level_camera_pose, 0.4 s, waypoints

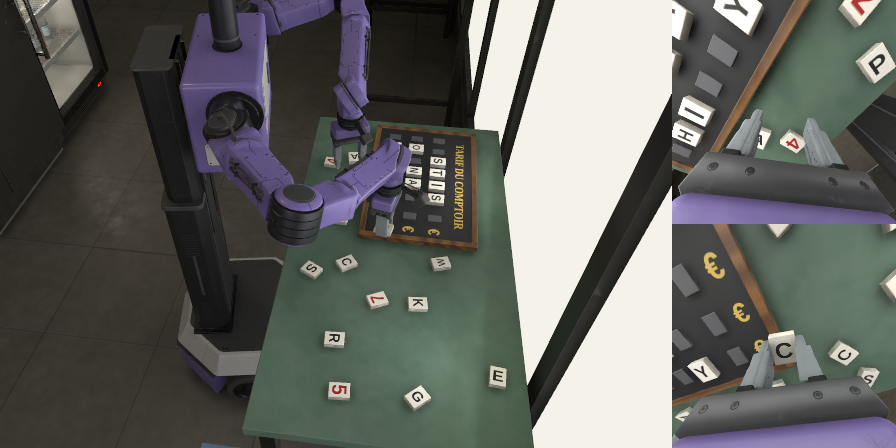R 124 1014 978, 0 100 0, -36 -1 -93, 32. L 42 1013 1232, 0 100 1, -96 0 -27, 58. Base. Camera 1896, 0 72 70, 100 -1 0
R531753495500600500464499407032 L511753558500600501404500473058 B500500500

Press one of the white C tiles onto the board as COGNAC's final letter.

R545753519500600500477500403022 L497754538500600500401500510058
